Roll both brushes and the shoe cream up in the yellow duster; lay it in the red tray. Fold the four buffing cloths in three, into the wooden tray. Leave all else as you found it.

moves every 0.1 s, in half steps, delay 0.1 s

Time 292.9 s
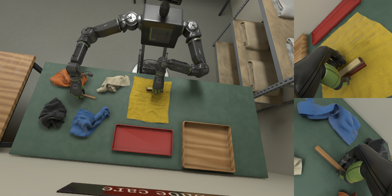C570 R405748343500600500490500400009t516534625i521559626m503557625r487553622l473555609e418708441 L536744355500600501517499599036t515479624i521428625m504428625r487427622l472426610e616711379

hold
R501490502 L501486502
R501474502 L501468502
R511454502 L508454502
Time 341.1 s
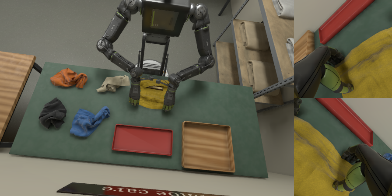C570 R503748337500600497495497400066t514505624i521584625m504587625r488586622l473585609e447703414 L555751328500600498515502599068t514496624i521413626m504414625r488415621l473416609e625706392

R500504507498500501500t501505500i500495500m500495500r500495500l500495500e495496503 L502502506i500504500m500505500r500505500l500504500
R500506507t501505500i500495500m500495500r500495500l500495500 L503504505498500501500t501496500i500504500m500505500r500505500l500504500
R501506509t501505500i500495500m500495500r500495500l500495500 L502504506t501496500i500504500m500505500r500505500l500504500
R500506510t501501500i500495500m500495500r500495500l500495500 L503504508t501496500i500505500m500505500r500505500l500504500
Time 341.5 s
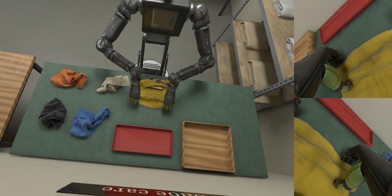C570 R503748338500600496495496400057t514508624i521578625m504581625r488580622l473578609e447703415 L556750329500600497515503599059t514493624i521418626m504420625r488421621l473421609e626706393

R500506507i500495500m500495500r500495500l500495500 L503504508497500499500t501495500i500505500m500505500r500505500l500504500
R500506507497500499500i500495500m500495500r500495500l500495500 L503504508t501495500i500505500m500505500r500505500l500504500
R500506510i500495500m500495500r500495500l500495500 L501504509t500494500i500505500m500505500r500505500l500504500
R500506510498500501500i500495500m500495500r500495500l500495500 L501504509t500494500i500505500m500505500r500505500l500504500
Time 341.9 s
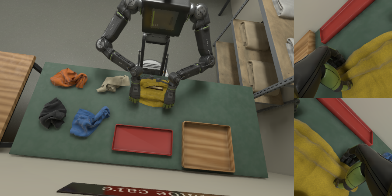C570 R503748338500600495495495400048t514510624i521572625m504575625r488573622l473572609e446703415 L556750330500600497515503599049t515489624i521424626m504427625r488427621l473426609e627707394

R501506509i500495500m500495500r500495500l500495500 Lt501494500i500506500m500505500r500505500l500505500
R502506510i500495500m500495500r500495500l500495500 L502504506497500499500t501494500i500506500m500505500r500505500l500505500
R502506510i500495500m500495500r500495500l500495500 L502504506t501494500i500506500m500505500r500505500l500505500
R500506510498500501500i500495500m500495500r500495500l500495500 L502504506t501494500i500506500m500505500r500505500l500505500
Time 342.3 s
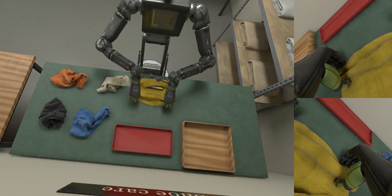C570 R504748340500600495495495400041t515511624i521566625m504569625r488567622l473566609e446703416 L556750331500600496515504599038t514484624i521431626m504433625r488433621l472432609e627707394

R500506510i500495500m500495500r500495500l500495500 L502504506498500501500t501494500i501506500m500505500r500505500l500505500
R501506509i500495500m500495500r500495500l500495500 L503504508t501494500i501506500m500505500r500505500l500505500
R501506509497500499500i500495500m500495500r500495500l500495500 Lt501494500i500506500m500505500r500505500l500506500
R501506509i500495500m500495500r500495500l500495500 L502504506t501494500i500506500m500505500r500505500l500506500
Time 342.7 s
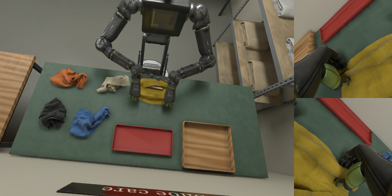C570 R504748341500600494495494400035t515511624i521560626m504563625r488561622l473560609e445703417 L556750332499600496515504599026t514479624i521438626m504439625r488439622l472438609e628707395

R500506510i500494500m500495500r500495500l500495500 L502504506497500499500t501494500i500506500m500505500r500505500l500506500
R500508510i500494500m500495500r500495500l500495500 L503504508t501494500i500506500m500505500r500505500l500506500
R500508510i500494500m500495500r500495500l500495500 L503504508t500494500i500506500m500505500r500505500l500506500
R500508510i500494499m500495500r500495500l500495500 L502504506t500494500i500507499m500505500r500505500l500506500
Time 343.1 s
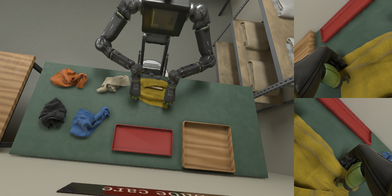C570 R504748342500600493495493400028t515512624i521553626m504557625r488555622l473554609e444704417 L556750333499600495515505599013t515473624i521445626m504445626r488445622l472445610e629708395

R500508507498500501500i500494499m500495500r500495500l500496500 Lt500494500i500507499m500506500r500505500l501505500
Rm500495500r500495500 Lt500494500i500506499m500506500r500505500
R499508506m500494500r500496500 Lt500494500r500504500
Rt500502501m500497500 Lt500493500
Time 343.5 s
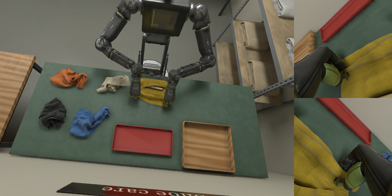C570 R504748342500600493495493400021t515512624i521546624m504551626r488549622l473549609e444704417 L556750334499600494515506599001t515468625i521453625m504452626r488451622l473451610e629708395

Rt501524497i499494497m501496497 Lt500492500
Rt503539490i498487493m501493495 Lt501490497i499502499m500503498
Rt505548483i498483490m501489494 Lt503475490i498511495m500507496
Rt504537484m501490496 Lt505462481i497519491m501511494
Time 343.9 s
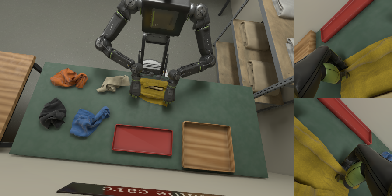C570 R504748343500600493495493400000t515528623i520540622m505545623r488547622l473549609e444704418 L556750334499600494515506599000t515465625i521451625m504453625r488453622l473451610e629708395

Rt504536484 Lt506459478i497522489m501512494
R499504503t504536484 Lt506460478m502511494
Rt504536484 Lt506460478
hold
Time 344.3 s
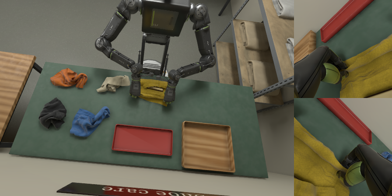C570 R504748343500600493495493400000t515534622i521545624m504543623r488547622l473549609e444704418 L556750333499600494515506599000t514463624i522452625m504453625r488453622l473451610e629708395

hold
Li496522488
L502504503500498500500
hold
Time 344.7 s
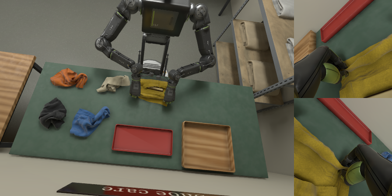C570 R504748343500600493495493400000t514536622i521546624m503544624r488547622l473549609e444704418 L556750333499600494515506599000t514462624i522452625m504453625r488453622l473451610e629708395

Ri497480489 L502504503500500500500
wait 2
Rt505530485 L501502502
R499494503 L502494503500500500500
R499488506498500501500 L502484506
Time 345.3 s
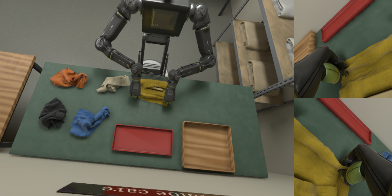C570 R504748343500600493495493400000t514536622i521546624m503544624r488547622l473549609e444704418 L556750334499600494515506599000t514462624i522451625m504453625r488453622l473451610e629708396

R500480507 L501474509497500499500
R501476512497500499500 L502468513496500501500e509488496
R502476513494500499500 L504470517494500502500
R501478516493500500500 L503474518494500502500
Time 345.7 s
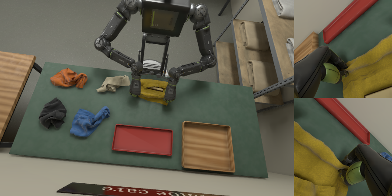C570 R504744344500600491495491401000t514536622i521546624m503544624r488547622l473549609e443703419 L556745335499600491515509599000t514462624i522451625m504453625r488453622l473451610e631706395

R503480518493500500500 L502476520494500502500
R504482519493500500500 L504478524493500500500
R503484522493500500500 L505482525493500500500
R503486522491500501500 L505486528491500501500
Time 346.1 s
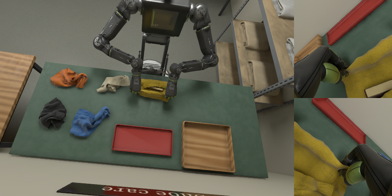C570 R504741348500599485495485401000t514536622i521546624m503544624r488547622l473549609e441703421 L557740340498599486515514598000t514462624i522451625m504453625r488453622l473451610e634706397

R504488524491500501500 L503488529491500501500
R503492525491500501500 L504490531491500501500
R503494525491500501500 L504494531491500501500
R504494527491500501500e491502511 L504498531491500501500
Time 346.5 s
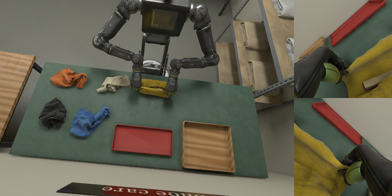C570 R505738352499598478495478403000t514536622i521546624m503544624r488547622l473549609e439705424 L558738346497598479515521597000t514462624i522451625m504453625r488453622l473451610e637708400

R504494527490500500500e491502511 L504498531491500501500
R503494525490500500500 L506498533491500501500e514504513
R504498527490500500500 L506498533490500502500e512504514
R503498525491500501500 L505498528490500502500
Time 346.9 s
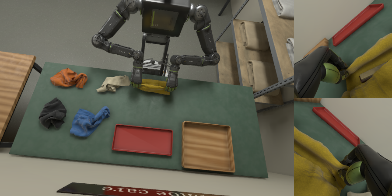C570 R506737358499596471495471404000t514536622i521546624m503544624r488547622l473549609e437706427 L559738352496596472515528595000t514462624i522452625m504453625r488453622l473451610e640710403

R503498522491500501500 L504500524493500500500
R504496517 L504498519496500501500
R501498509497500499500 L502500513
hold
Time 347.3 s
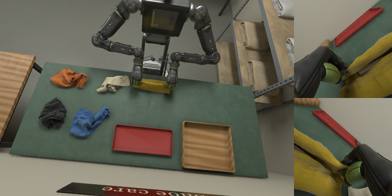C570 R506737361499594466495466406000t514536622i521546624m503544624r488547622l473549609e437707429 L559738357495594468514533593000t514462624i522452625m504453625r488453622l473451610e641711405

hold
hold
R501500512496502501500 L502498510494498499500
R503500522491502501500 L503498522490498500500
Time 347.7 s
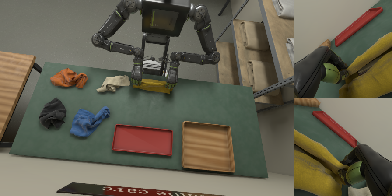C570 R506738362498594465495465407000t514536622i521546624m503544624r488547622l473549609e437708430 L559738357495594466514534593000t514462624i522452625m504453625r488453622l473451610e641712406

R504500527490502502500 L503500529490498502500
R504498527488502501500 L505502528490496502500
R504500527488502501500 L504502527488496501500
R504500527488502501500 L502500528488498501500
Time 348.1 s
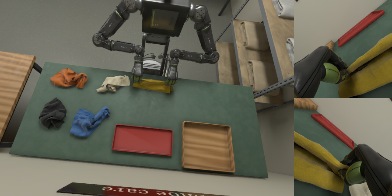C570 R507738367497590457494457410000t514536622i521546624m503544624r488547622l473549609e437711434 L560738363495591458511542590000t514462624i522452625m504453625r488453622l473451610e641715410

R504502527488502501500 L505502528488498501500e505508514
R504500527488502501500 L505502528488498501500
R504502527488502501500 L505504528487498502500
R504502527487502502500e502512513 L505504528487498502500i496522488
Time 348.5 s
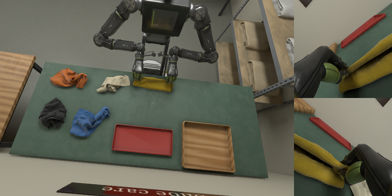C570 R507738373496586449492449414000t514536622i521546624m503544624r488547622l473549609e437714438 L561739369495586450510550586000t514462624i522452625m504453625r488453622l473451610e642718414

R505502525485502503500e504512512 L505504528487498502500
R505502525487502502500 L504504527487498502500
R504504524488502501500 L503504525487498502500
R504504519490500500500 L502504520490498502500
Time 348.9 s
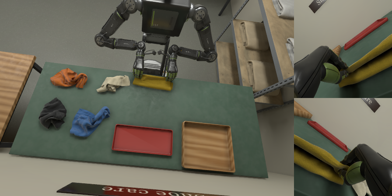C570 R508739377494580441492441420000t514536622i521546624m503544624r488547622l473549609e438717441 L561740374494581441508559580000t514462624i522452625m504453625r488453622l473451610e643720418

R502500510493500500500 L501500512
R501498504 L501498504499500498500
hold
hold
